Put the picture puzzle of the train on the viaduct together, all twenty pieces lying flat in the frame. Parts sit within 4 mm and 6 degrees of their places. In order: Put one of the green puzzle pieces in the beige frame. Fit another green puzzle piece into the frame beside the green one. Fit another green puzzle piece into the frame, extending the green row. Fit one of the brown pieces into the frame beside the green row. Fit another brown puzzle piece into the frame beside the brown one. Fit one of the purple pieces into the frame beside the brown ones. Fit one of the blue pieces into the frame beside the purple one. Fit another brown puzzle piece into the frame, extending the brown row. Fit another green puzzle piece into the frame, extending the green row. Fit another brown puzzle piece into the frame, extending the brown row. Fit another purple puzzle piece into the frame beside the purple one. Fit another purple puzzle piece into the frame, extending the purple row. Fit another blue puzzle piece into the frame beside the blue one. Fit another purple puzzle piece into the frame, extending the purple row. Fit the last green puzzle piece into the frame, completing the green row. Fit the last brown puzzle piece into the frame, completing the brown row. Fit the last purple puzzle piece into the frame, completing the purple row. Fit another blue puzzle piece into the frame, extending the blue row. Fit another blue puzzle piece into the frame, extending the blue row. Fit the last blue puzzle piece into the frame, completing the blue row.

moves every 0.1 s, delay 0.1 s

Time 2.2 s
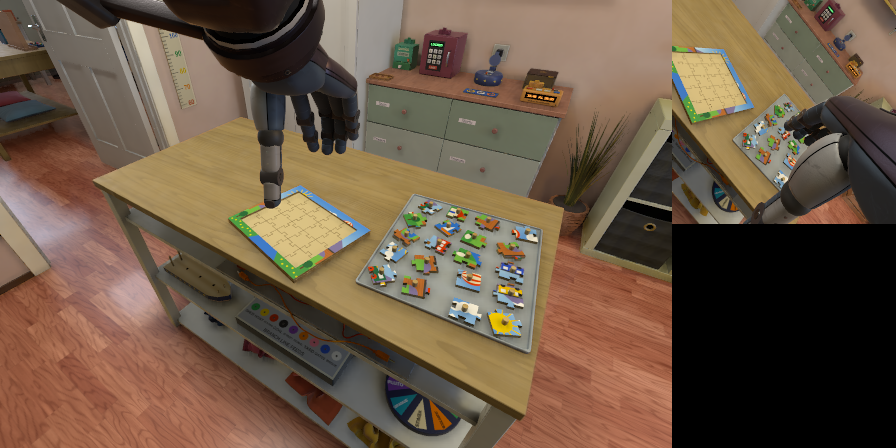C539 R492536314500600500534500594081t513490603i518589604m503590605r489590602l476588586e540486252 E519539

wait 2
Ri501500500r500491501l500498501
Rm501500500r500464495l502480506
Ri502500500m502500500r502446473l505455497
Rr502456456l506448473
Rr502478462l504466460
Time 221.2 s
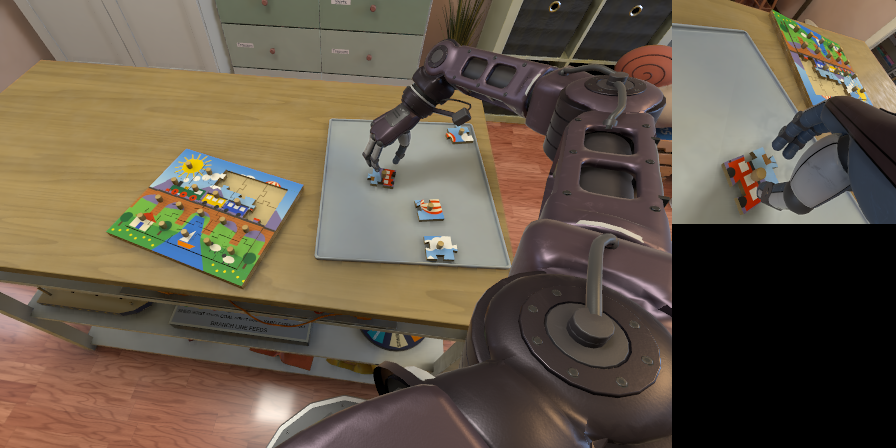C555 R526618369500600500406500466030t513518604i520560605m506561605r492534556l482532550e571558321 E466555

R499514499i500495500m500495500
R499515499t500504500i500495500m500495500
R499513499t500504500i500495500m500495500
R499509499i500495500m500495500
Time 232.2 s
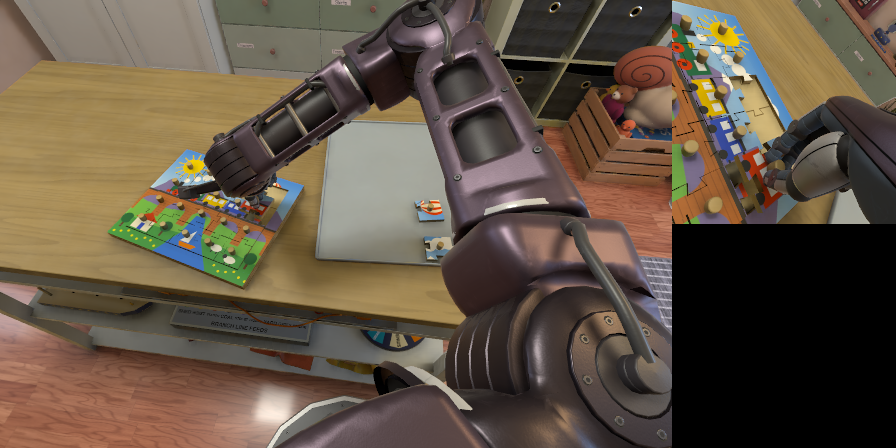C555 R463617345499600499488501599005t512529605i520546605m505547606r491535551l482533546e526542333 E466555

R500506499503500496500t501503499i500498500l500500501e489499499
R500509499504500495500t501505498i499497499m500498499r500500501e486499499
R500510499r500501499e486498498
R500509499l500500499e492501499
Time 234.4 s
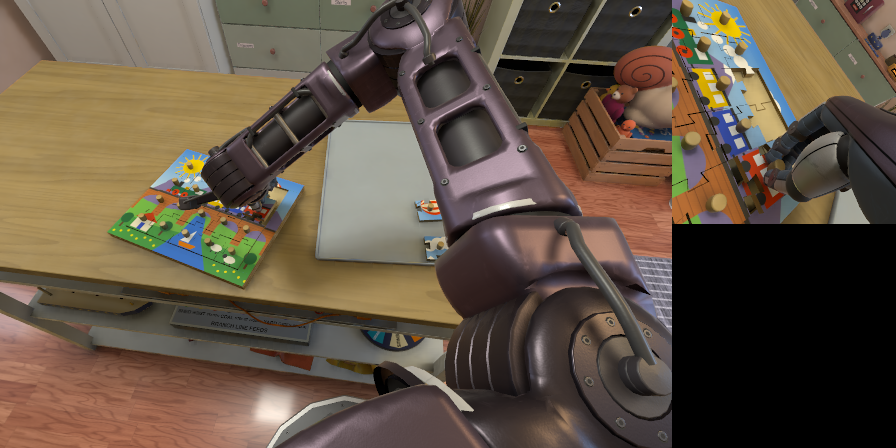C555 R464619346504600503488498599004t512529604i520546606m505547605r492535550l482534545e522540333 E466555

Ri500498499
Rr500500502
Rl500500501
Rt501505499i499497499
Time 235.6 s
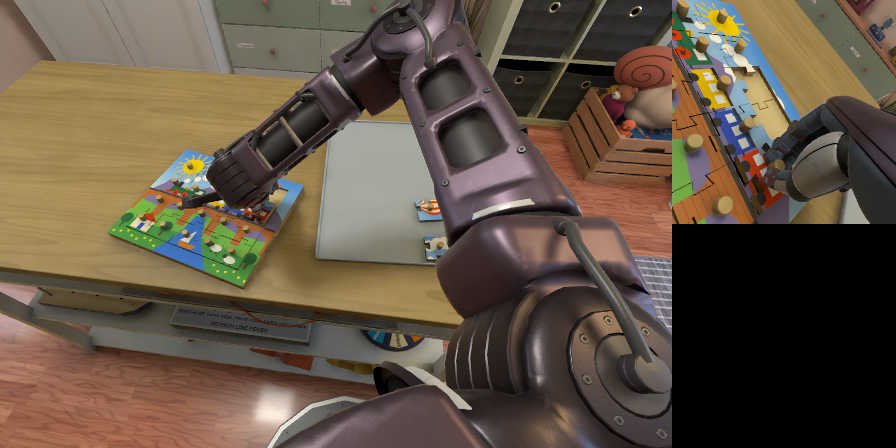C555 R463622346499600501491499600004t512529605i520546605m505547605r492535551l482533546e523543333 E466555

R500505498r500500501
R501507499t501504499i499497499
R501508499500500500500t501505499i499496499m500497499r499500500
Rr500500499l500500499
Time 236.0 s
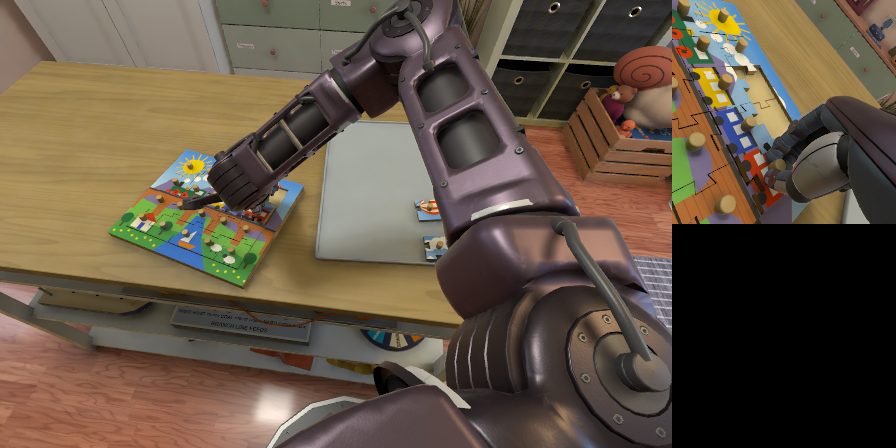C555 R463623346498600501491498600004t512530604i520546605m505547605r492535552l482533547e522544334 E466555

Rr500500498
Rl500501498
hold
R500507499
R500502499
R500496499500500500500
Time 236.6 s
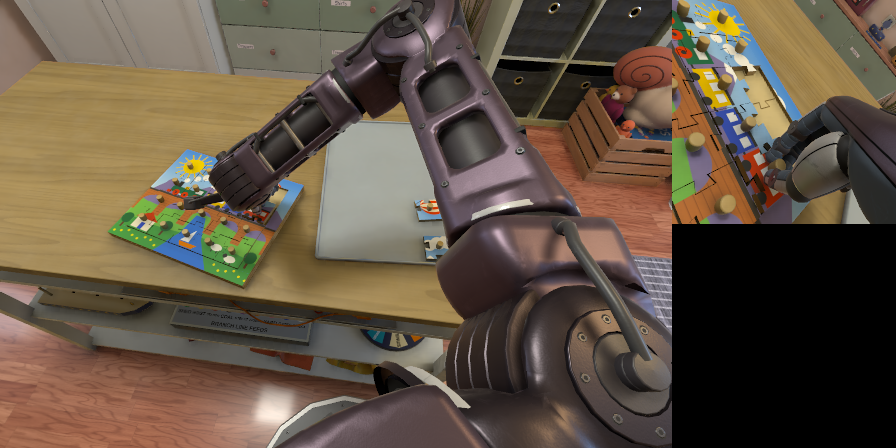C555 R463623346498600501491498600004t512530604i520546606m505547605r492535550l482534545e523544334 E466555

R500492499
R500488499t500504499
R500487498i500497499m500498499l500500501
R499488499t500503499i500498499r500500501
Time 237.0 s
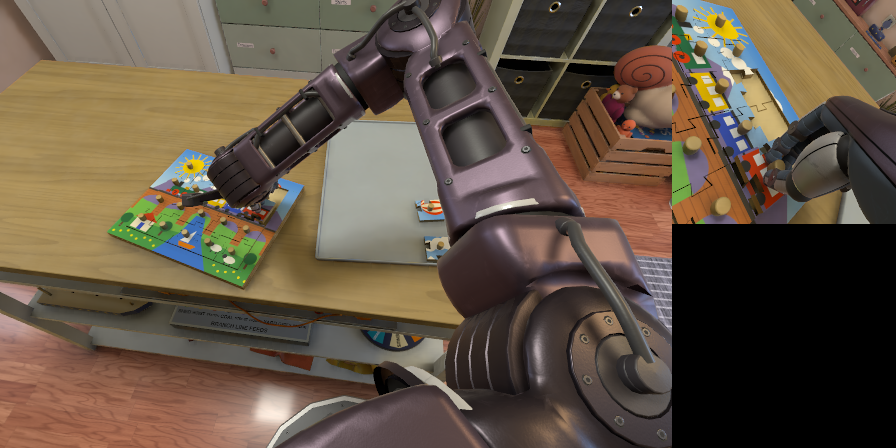C555 R463620346498600501491499600004t512529605i520546606m505546605r492535550l482534545e524542333 E466555

R499493499m500499499l501499502
R500497499t500502499r500500502
Rt500503499
Rt501505498m500498499
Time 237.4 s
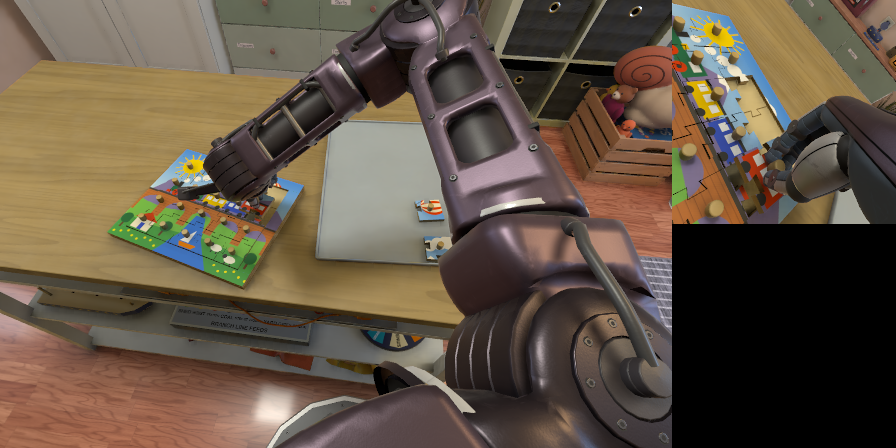C555 R463617346498600501491499600005t512529604i520546605m505547605r492535551l482533547e525540333 E466555

hold
R500502499t501505499r500500499l500500499
R500506499500499499500i499497499
R501510499499499499500
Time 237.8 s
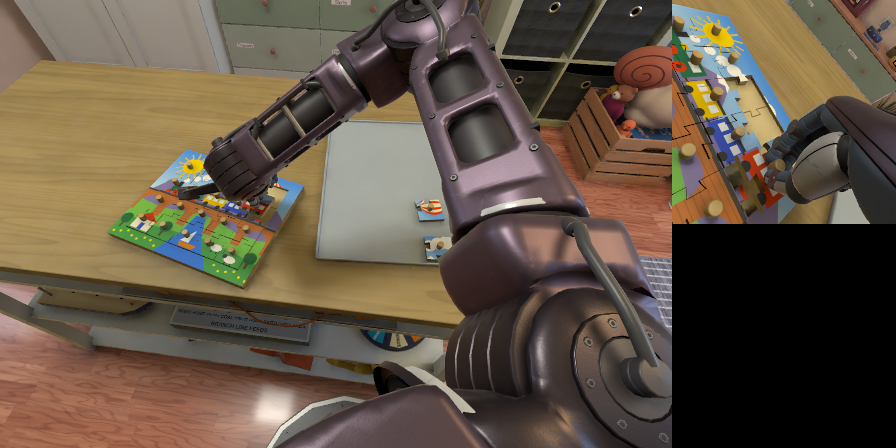C555 R463618346498600501491498600004t513529604i520546605m505547605r492535552l482533547e525541333 E466555

R500511499499499499500e496502500
R500509499e496503500
R500506499
R500505499
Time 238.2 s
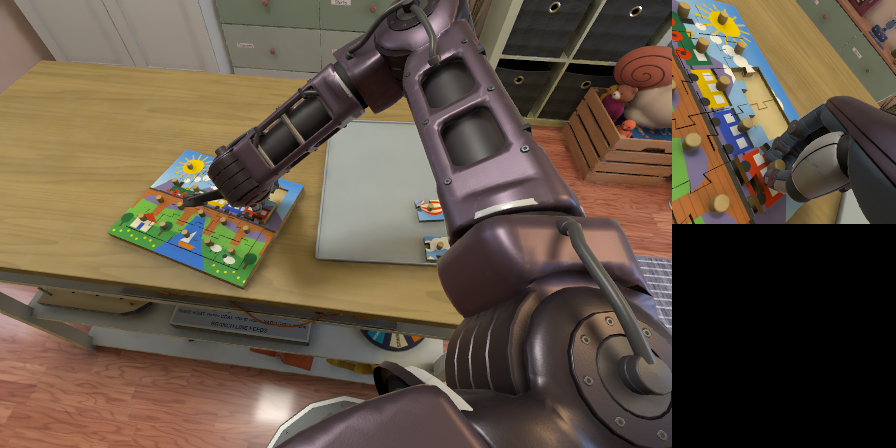C555 R464622346499600500490500599004t513529604i520546605m505547605r492534551l482533546e523543333 E466555

R500505499
R500504499
R500504499
R499503499
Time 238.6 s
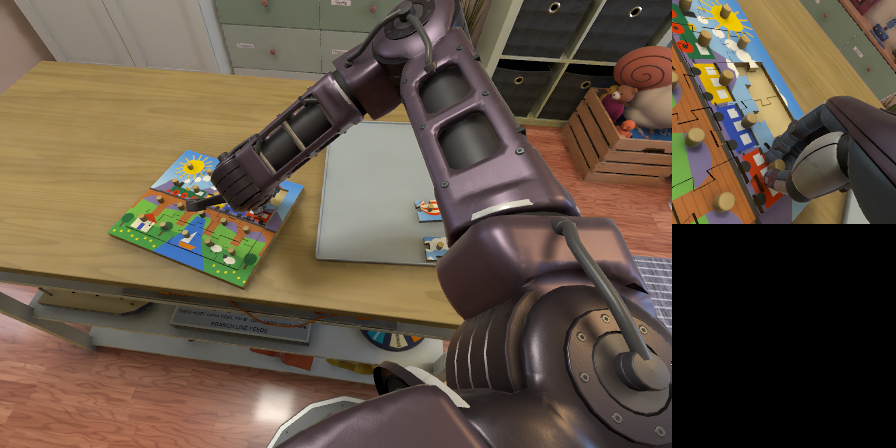C555 R464624346499600500490500599004t513529604i520546605m505547605r492534551l482533546e523544333 E466555

R499502498
hold
hold
R500500499
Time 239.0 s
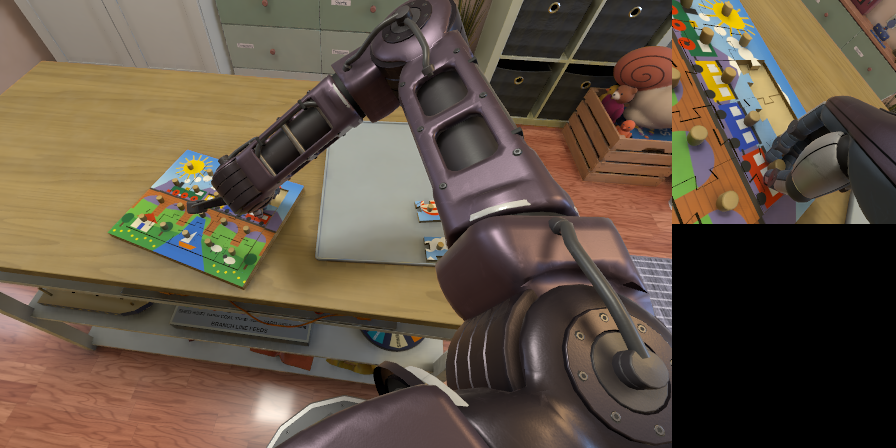C555 R464625346499600500490500599004t513529604i520546605m505547605r492534551l482533546e523545333 E466555

hold
R500501499
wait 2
R500500499t500502500i499498500m500499500
R500499499t500499500i500499500m500499500
R500498499t500498500i500502500m500502500
R500497499t500496500i500505500m500504500
R500494499t500490500i501513500m500512500r500500501l500500501
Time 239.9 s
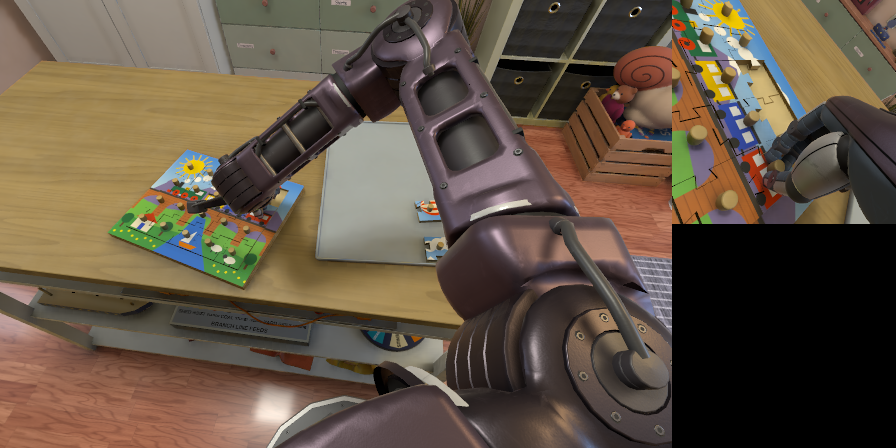C555 R464625346499600500490500599007t512528605i520547606m505548605r492534551l482533546e523545333 E466555

R500490499t500490500i500514500m500513500r500500502
R502483498500498500500t500493500m500509500l500500503
R508477497500495500500i499504500r500500502l500499502
R522477494500491500500r500500502l500499502e530480498
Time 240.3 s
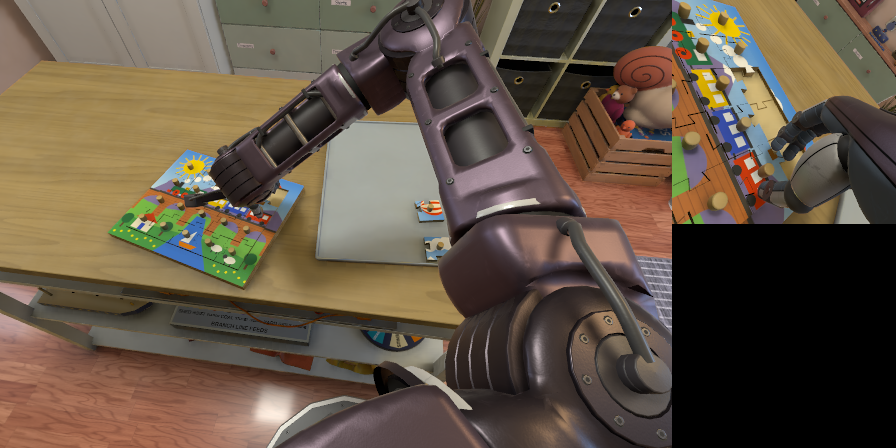C555 R464620345499600500488500599030t512518605i520561606m505560605r492534553l482533548e525543333 E466555

R536480491500488500500l500500501e546483496
R548487488500485499500e562493493
R555492486500484499500r500499501e578510487
R557497485500483500500e587524477
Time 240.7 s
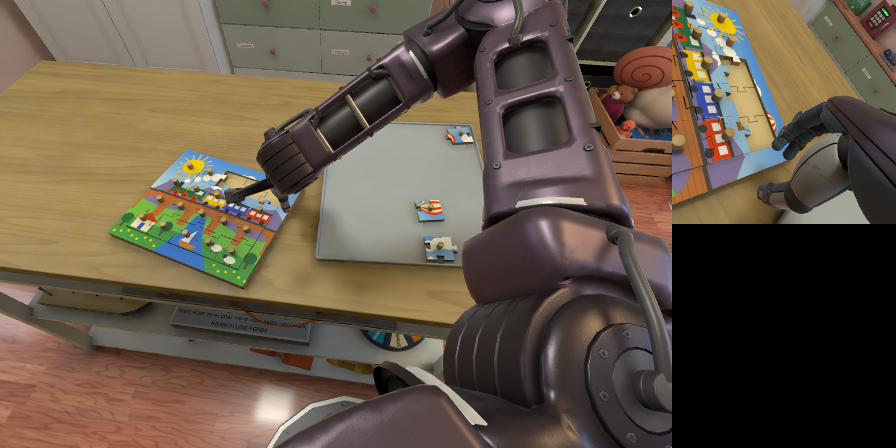C555 R480613342499600500471500596030t512518605i520561606m505560605r492534555l482533550e542537332 E466555

R557499485500484500500e589531465
R558500485500484500500e586533451
R558500486500484499500e578528438
R558500486500483499500e569524429
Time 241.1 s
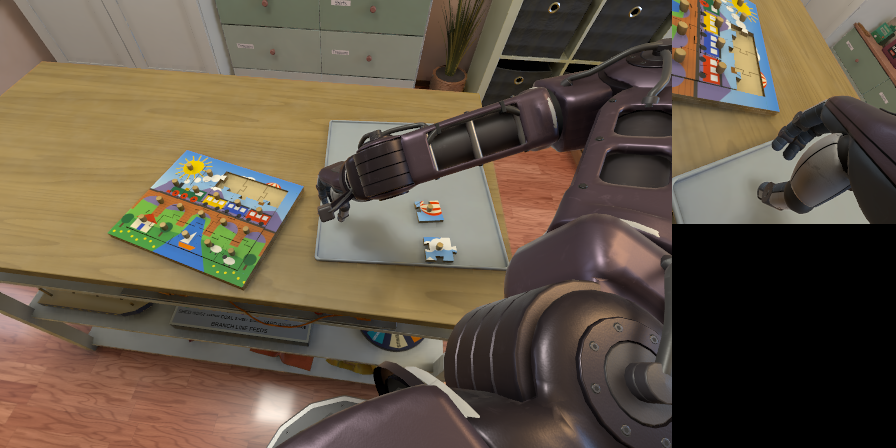C555 R503613336499600500450499586030t512518605i520561606m505560605r492533555l482533550e576547318 E466555

R558500486500483499500e557519423
R559501485500483499500
R557502486500484499500
R554503488500484499500
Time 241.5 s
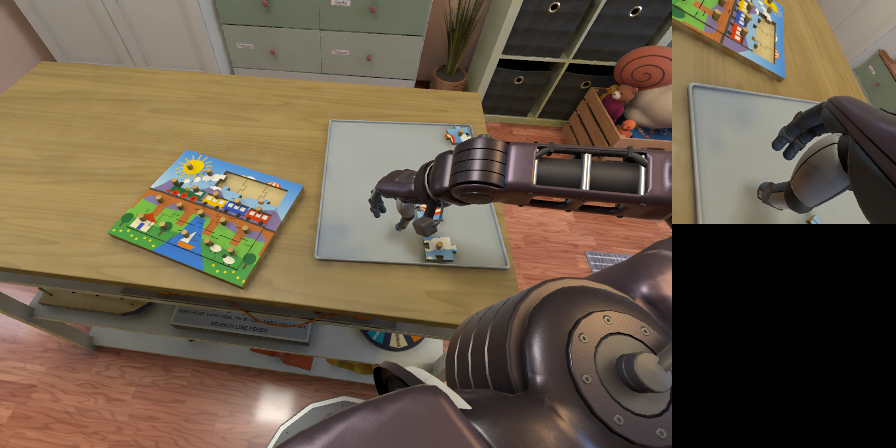C555 R526613330499600500431500572030t512518605i520561606m505560605r492533555l482533550e600555288 E466555

R547506490500486499500e513489453
R537509492501488500500
R527512494501491500500
R515512496500494499500
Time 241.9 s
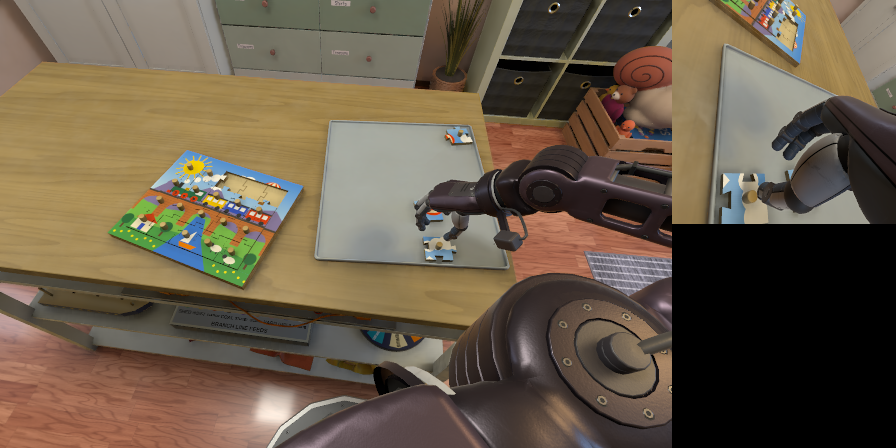C555 R545616326499600501418499558030t512518605i520561606m505560605r492533555l482533550e606552266 E466555

R506510498499496499500
R501506500
R499503500
hold
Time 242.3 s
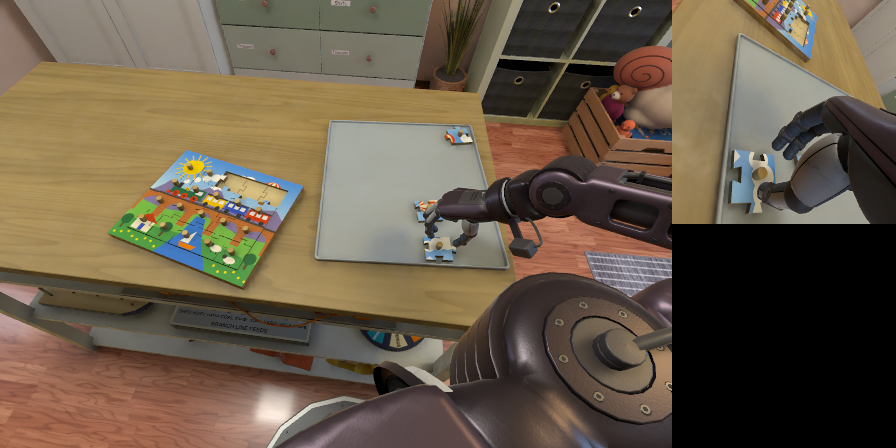C555 R547619325500600500416500555030t512518605i520561606m505560605r492533555l482533550e606551266 E466555

hold
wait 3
R497499501
hold
hold
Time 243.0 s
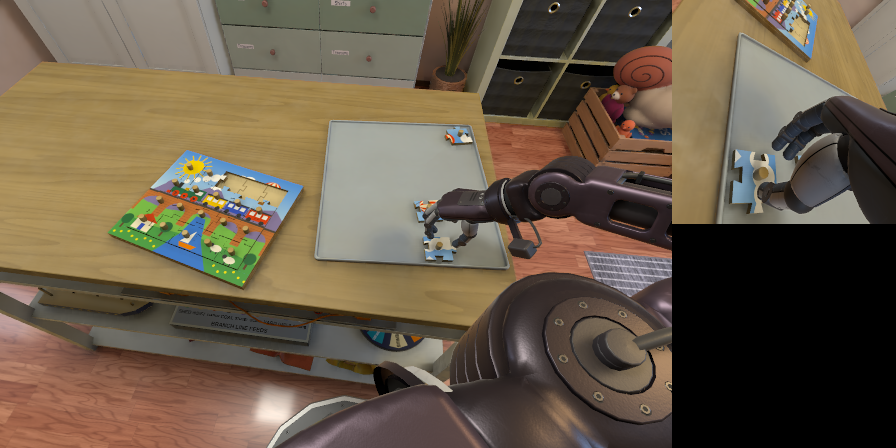C555 R547619325500600500416500555030t512518605i520561606m505560605r492533555l482533550e606551266 E466555

hold
R499505500t500506500i500494500m500495500
R499511500
R499515501t500506500i500493500m500495500
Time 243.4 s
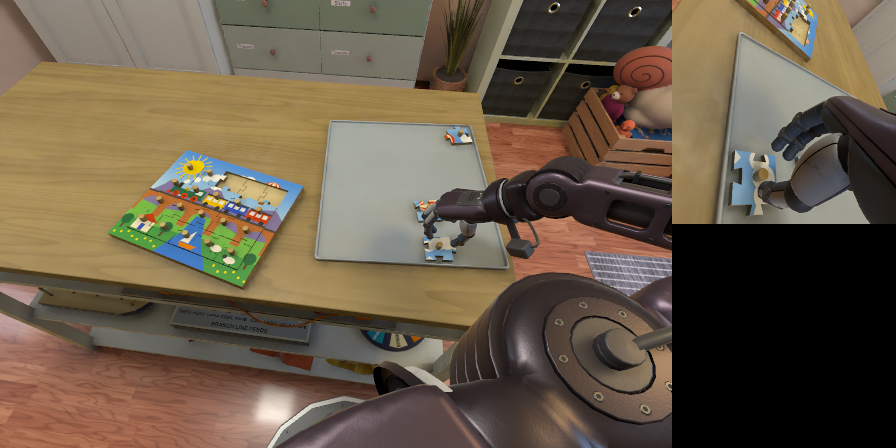C555 R547620325500600500416500555025t512520605i520558606m505558605r492533555l482533550e606552267 E466555

R499515501t500505500i500493500m500495500
R499512500t500504500i500493500m500495500
R499508499t500505500i500494500m500495500
R499504500t500505500m500495500
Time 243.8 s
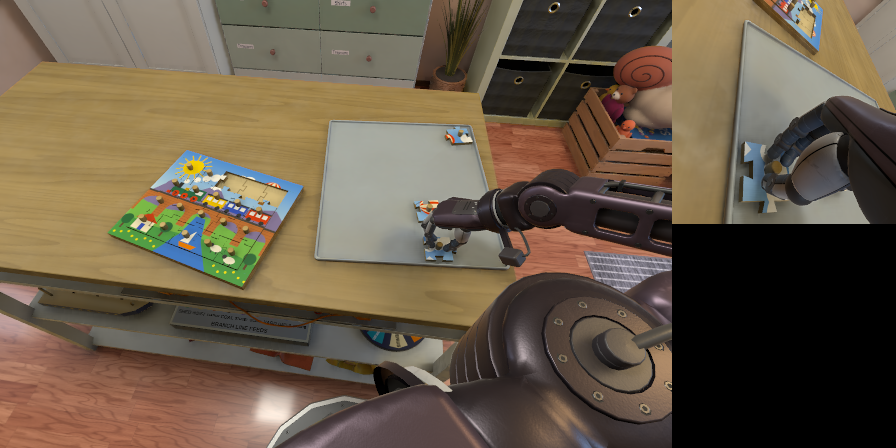C555 R547626325500600500416500555012t513526605i520550606m505552605r492533555l482533550e606552269 E466555

Rt500503499i500497499m500499499
Rt501506498i499495499m500497499r500501498l501500499
Ri499495498r500500497l501500498
Rt500504499i499496499
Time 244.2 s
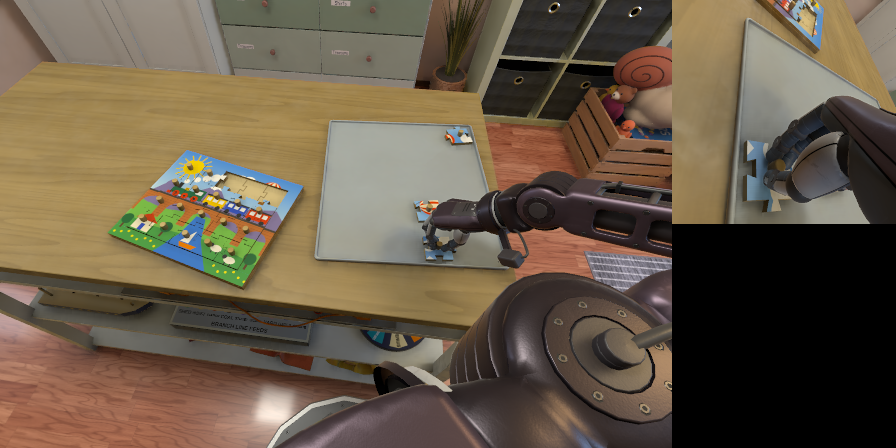C555 R547627325500600500416500555005t513530604i520546606m505548605r492534554l482533549e606552270 E466555

Rr500500498l500500498
R498497500
R499492500t501504499r500501499l500501499e501503494
R499486499
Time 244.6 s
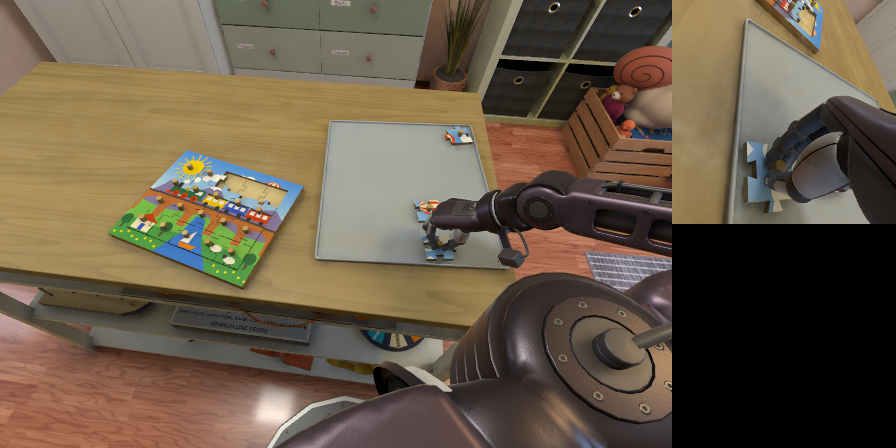C555 R547626325500600500416500555005t512529604i520546606m505548605r492534552l482533547e606552270 E466555

R499481499
R498481499
R498484500
R499491500
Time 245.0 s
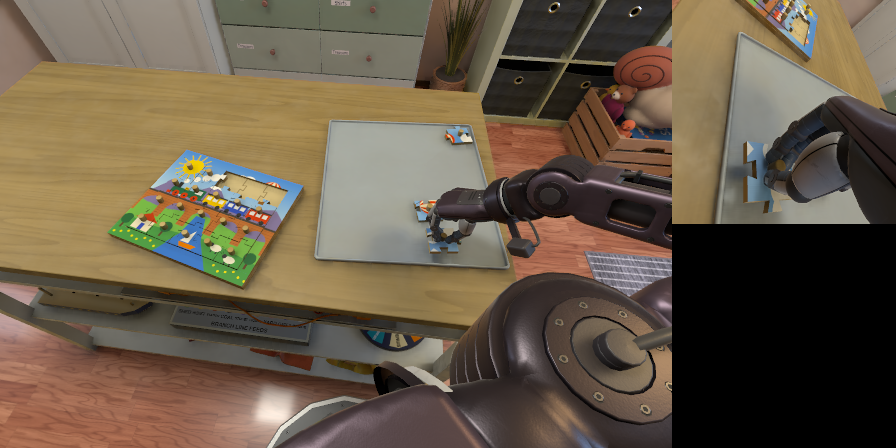C555 R547618325500600500416500555005t512529604i520546606m505548605r492534552l482534546e606551266 E466555

hold
hold
hold
R496497501
R493493502500501500500
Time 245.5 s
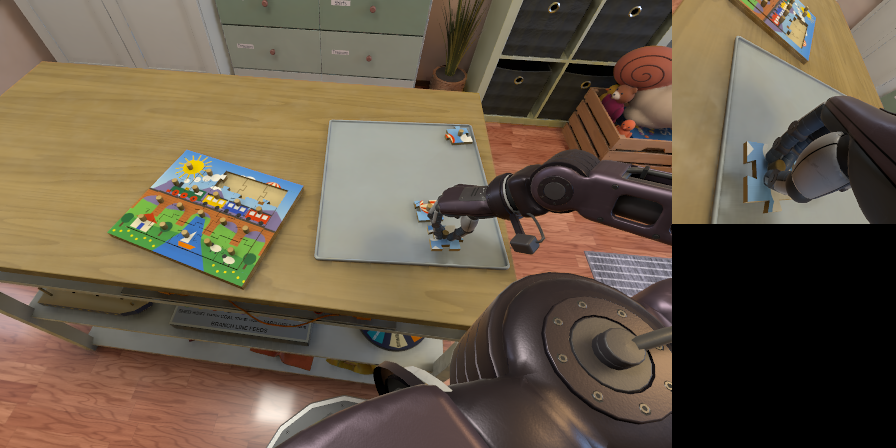C555 R547617325500600500416500555005t512529604i520546606m505548605r492534552l482534546e606551265 E466555

R485491505500502500500
R475491509500503500500
R463492514500503500500
R454495518500504500500e487507546
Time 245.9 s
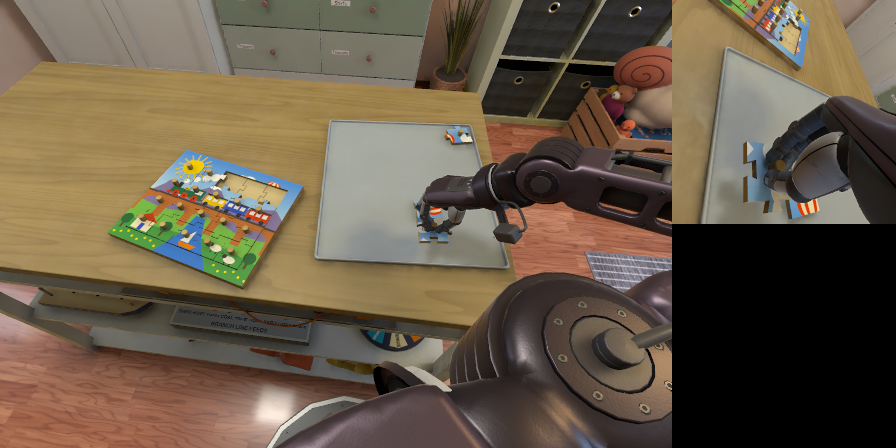C555 R540614328500600500418500557005t512529604i520546606m505548605r492534552l482534546e605551270 E466555

R447497521500505500500e480507556
R443498522500506500500e473503561
R442499522500506501500
R442500521500506501500t501505499m500498499r500500499l500500499
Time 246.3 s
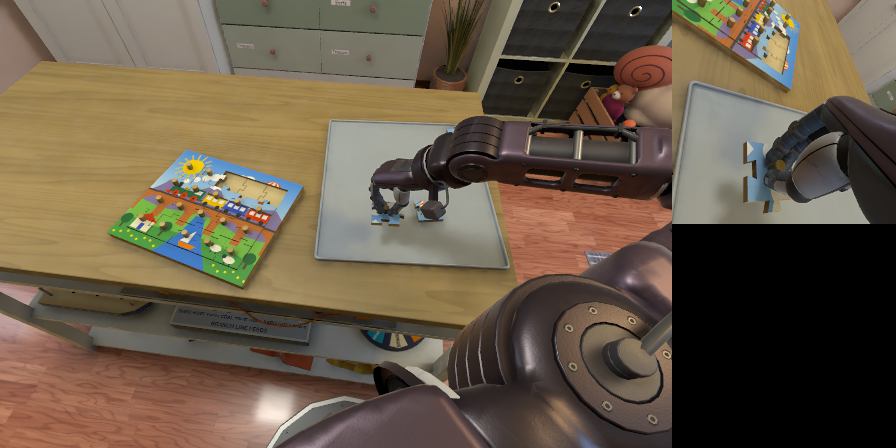C555 R516613338500600499423500563005t512529604i520546606m505548605r492534552l482534546e594552298 E466555

R442500521500506501500t501506499m500497499
R442500522500506501500r499501498
R442499522501506501500i499496499
R442499521501506500500e443496539
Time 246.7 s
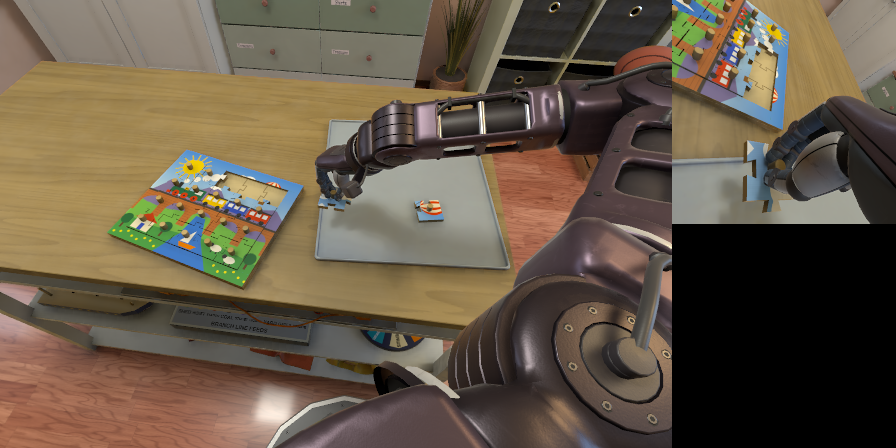C555 R496613346499600499427500569005t512530605i520546606m505547605r492535550l482534546e580551314 E466555

R442499521500506500500t501504499m500498499e442495533
R442499522500506501500t501503499i500497499m500499499r500500501
R443500521500506501500t501502499i500498499l500500501
R444500521501506501500m500500499r500499502
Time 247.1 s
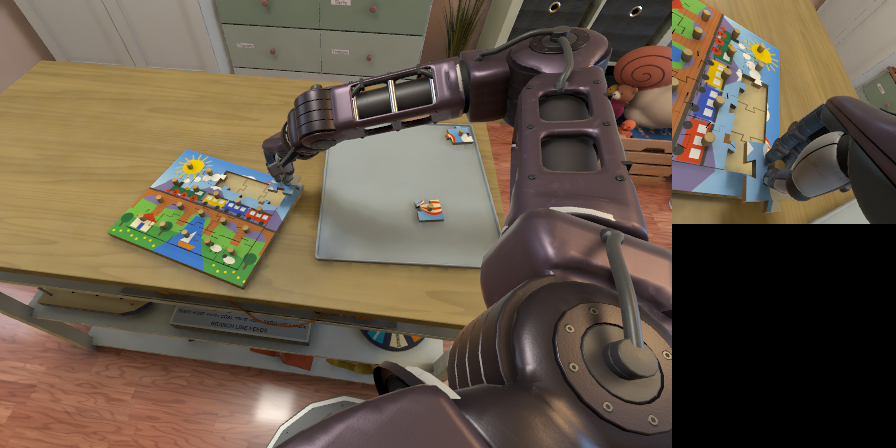C555 R473612355499600499433500574005t513529605i520546606m505548605r491535550l482534546e557550329 E466555

R447501520501506501500l501499502
R451503518501505501500t501506498i499497499m500499500l501500501e447502506
R459506515500504500500t501507498m500498500r500500499l501500500e454504502
R469508512500503500500l500501498
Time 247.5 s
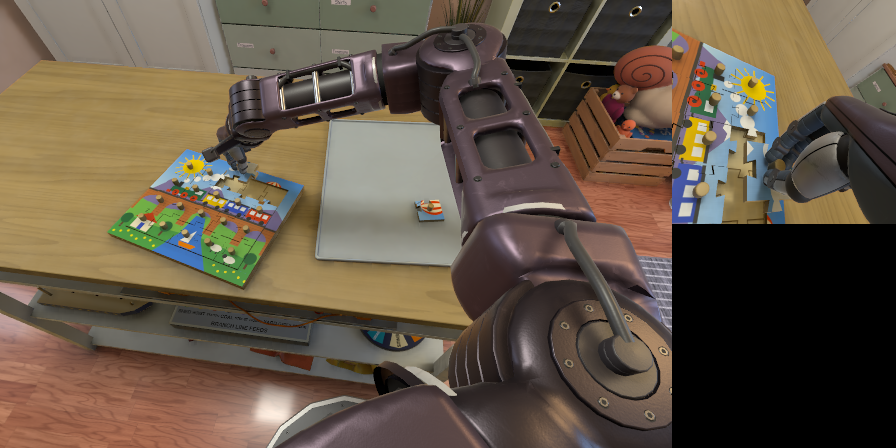C555 R452613363498600500439499579005t513530604i520546606m505548604r491534552l482534547e535551333 E466555

R482509507500503501500t500505499i499496499r500501498
R492509503
R498505500t500504499
Ri499497499
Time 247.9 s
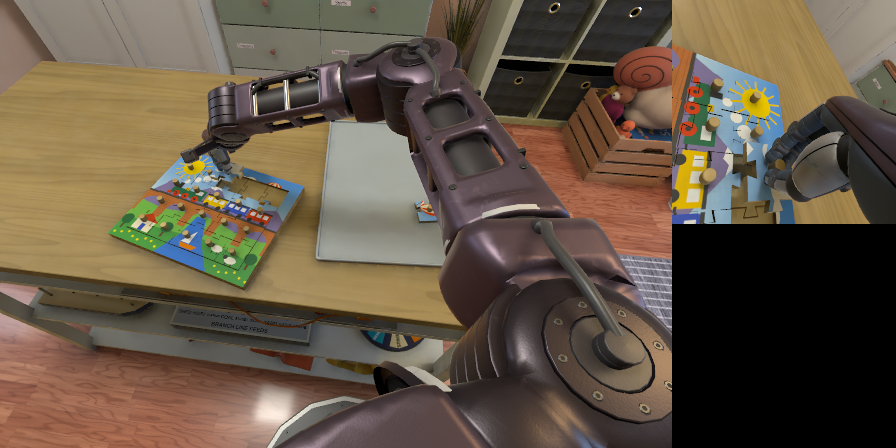C555 R445618366497600499441499581005t513530604i520546606m505548605r491535550l482534545e524554333 E466555

R500500499
Rr500500501l500499501
hold
hold
hold
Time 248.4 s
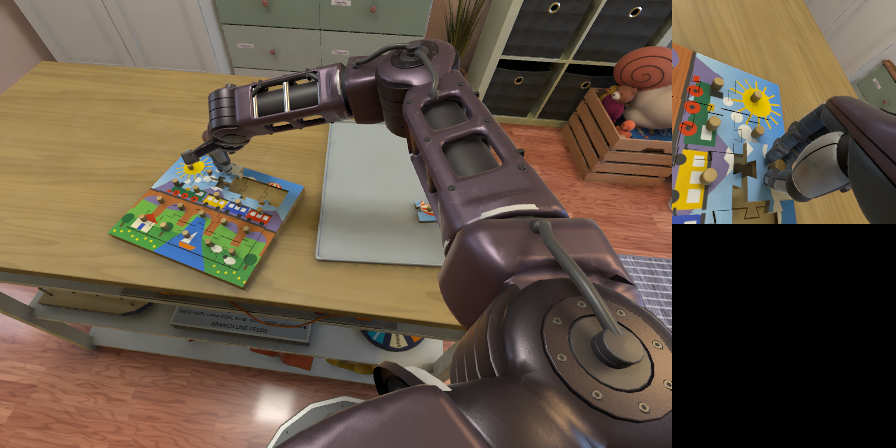C555 R445618366497600500441499581005t512530604i520546606m505548605r491535551l482533546e524555333 E466555

R501498498
hold
R501499498
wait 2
R500499499
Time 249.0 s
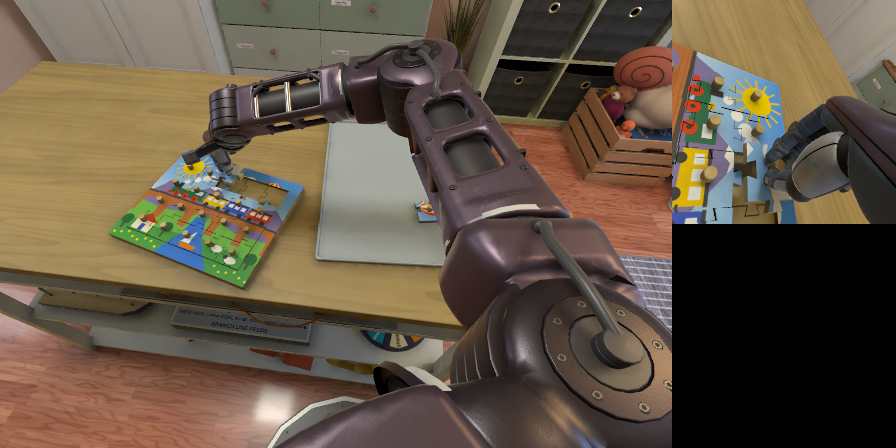C555 R446618366497600500441499581005t512530604i520546606m505548605r491535551l482533546e525555333 E466555

R500501499
R500506499501500502500
R500510499
R500511499
R500509499
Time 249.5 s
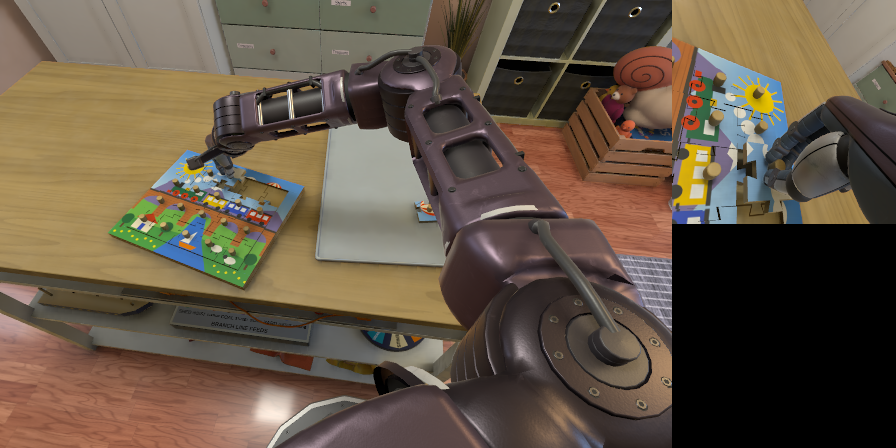C555 R446621366496600500441497581005t512530604i520546606m505548605r491535551l482533546e525556333 E466555

R500507498
R500505498
R500504499
R499504499
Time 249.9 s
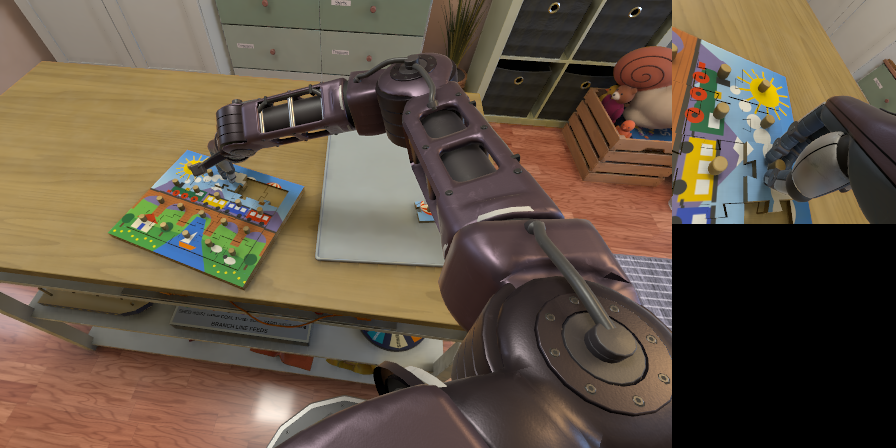C555 R446624366496600500441497581005t512530604i520546606m505548605r491535551l482533546e525559333 E466555

R499505499500501501500
R499504499500502501500
hold
hold
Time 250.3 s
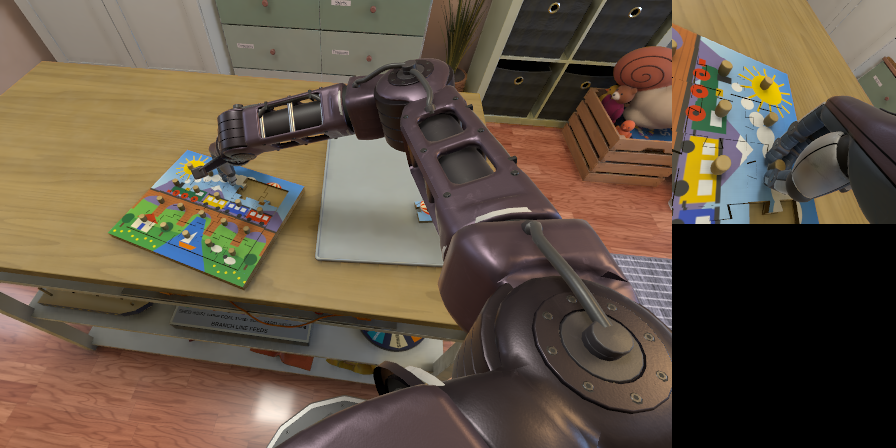C555 R446625366495600500443497582005t512529604i520546606m505548605r491535551l482533546e524560333 E466555

R500499498t501503499i500498499
Rt500501500i500499500m500499500
R500497499t500499500i500501500m500501500
R500496499t500497500i500503500m500503500
R500493499t500495500i500506500m500506500
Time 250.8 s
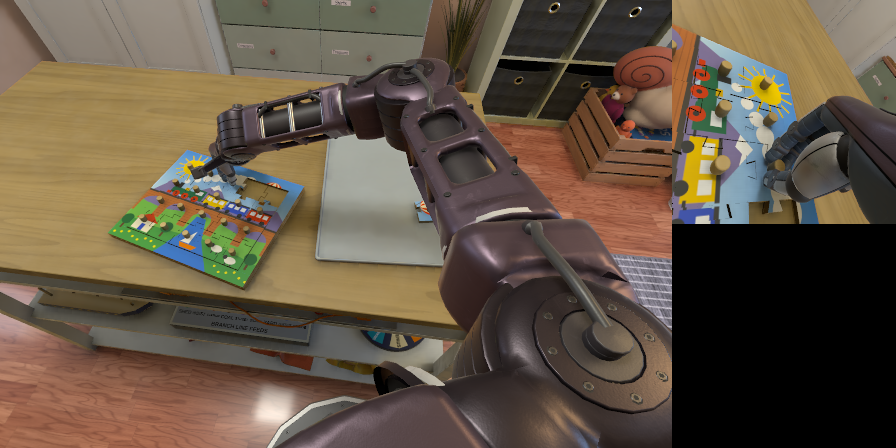C555 R446625366495600500443497582007t512528605i520547606m505548605r491535551l482533546e524560333 E466555

R500490499t500488500i500515500m500514500r500500502l500500501
R503483500500502499500t500491500i500513499m500510500l501499502e502488502
R508477501500506499500i500508499l501499502e506484502
R521476505500510500500r500500502l501499502
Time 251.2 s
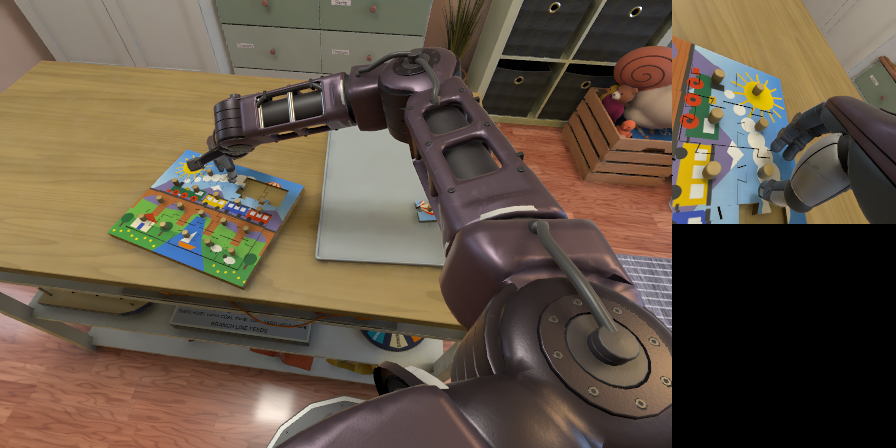C555 R447619366495600500444497583029t512518605i520560605m505560605r492535552l482533548e525556333 E466555

R534480509500513500500
R547487513500515499500l500500501
R553493514500517499500r500499501
R556497515500518499500l500501501e538495496
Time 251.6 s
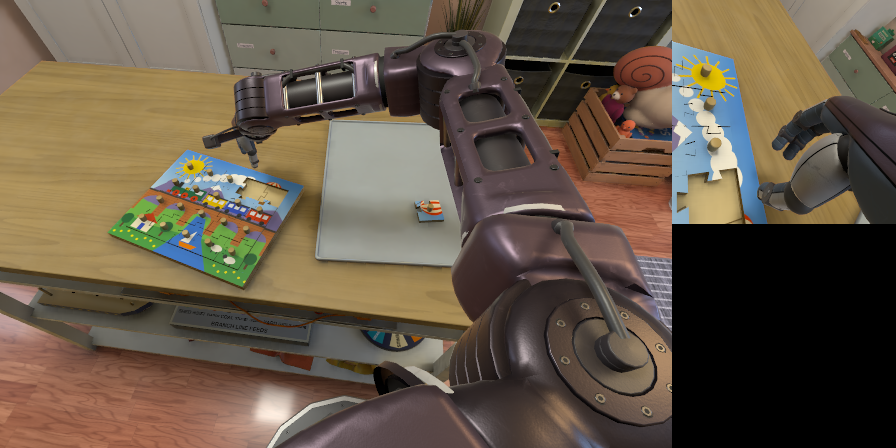C555 R462613371496600501461497592030t512518605i520561605m505560605r492535554l482532549e535553333 E466555

R556499515500518499500e536494494
R556499516500518499500r500500501
R557499516500518499500r500500501
R556500515499518499500
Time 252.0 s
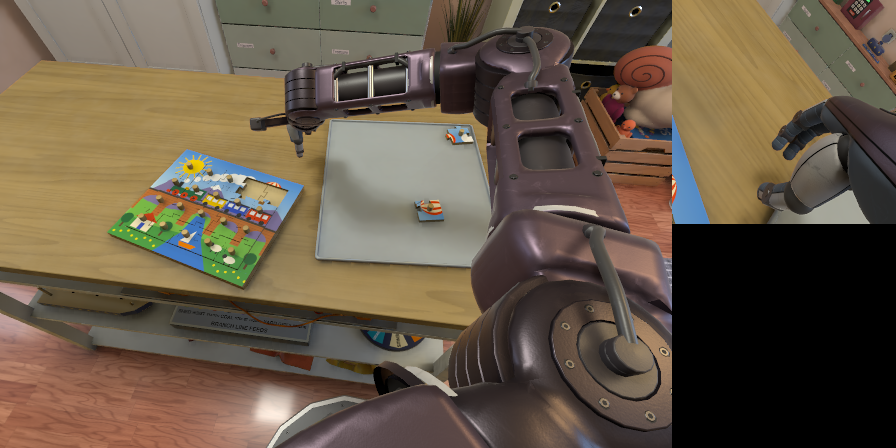C555 R485612377497600502485497599030t512517605i520561605m505560605r492534555l482533550e550551331 E466555

R556499515499518499500
R556499516500518499500
R556499516500518499500e525498489
R556500515500518499500e521497490
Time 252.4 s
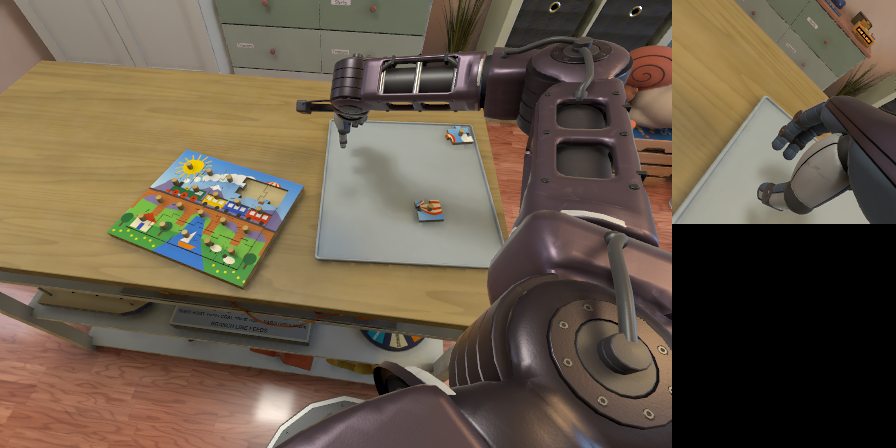C555 R508612384498600502511498599030t512517605i520561605m505560605r492534556l482533550e562551326 E466555

R557499516500518499500
R556499516500518499500
R556499516499518499500
R556500516499518500500
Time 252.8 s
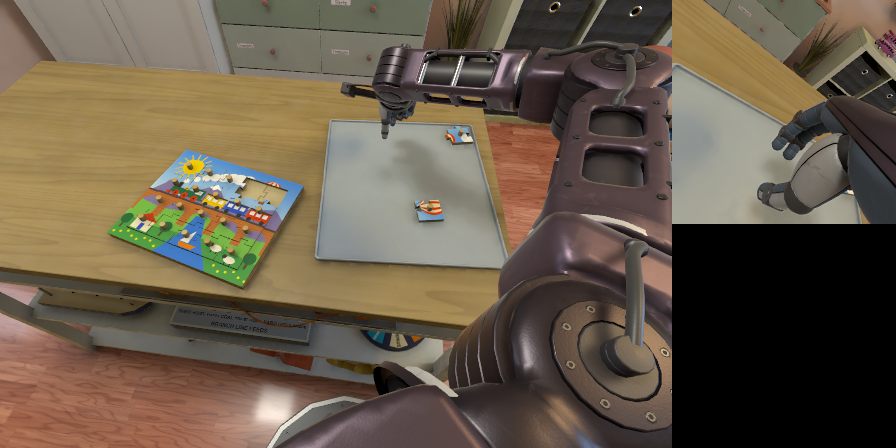C555 R534612391499600501538499592030t512517605i520561605m505560605r492534556l482533550e572551321 E466555

R556500516500518499500
R556500515500518499500
R555500515500518499500
R551502514500516500500
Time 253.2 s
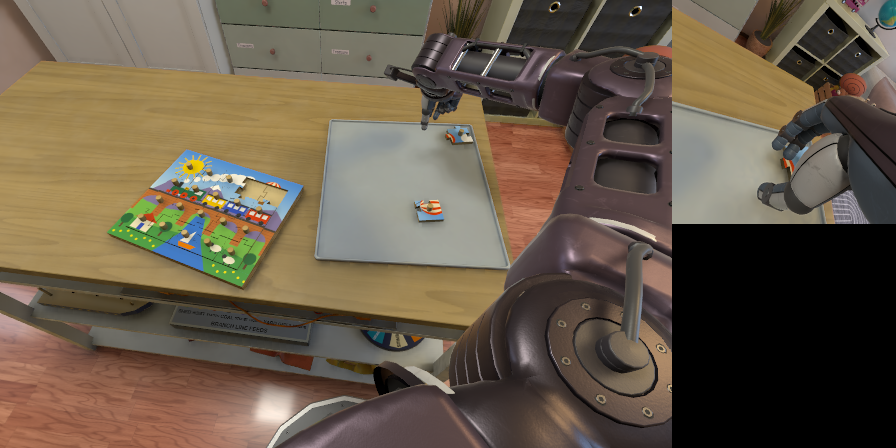C555 R557613397500600500560500580030t512518605i520561605m505560605r492534556l482533550e574552319 E466555

R546505513500515500500e493501506
R537508510500512499500
R526510508500510499500
R515511504500507499500
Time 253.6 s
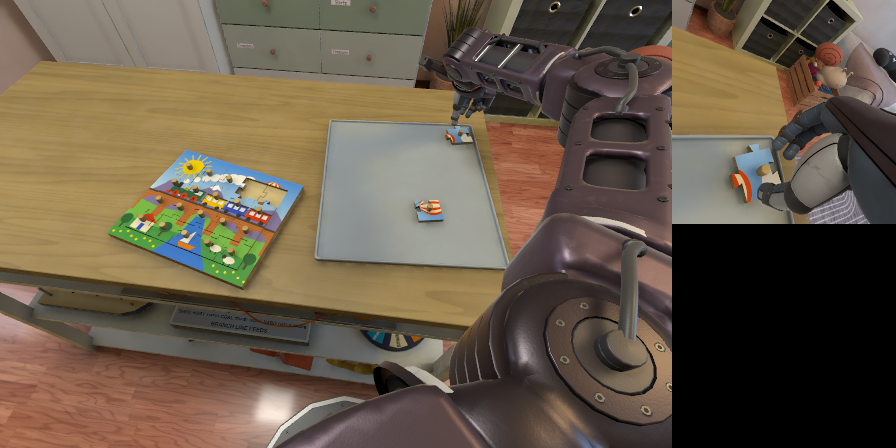C555 R572615401500600500573500569030t512518605i520561605m505560605r492534556l482533550e572553321 E466555

R506509501
R501505499
R500501499500501500500
R499499499
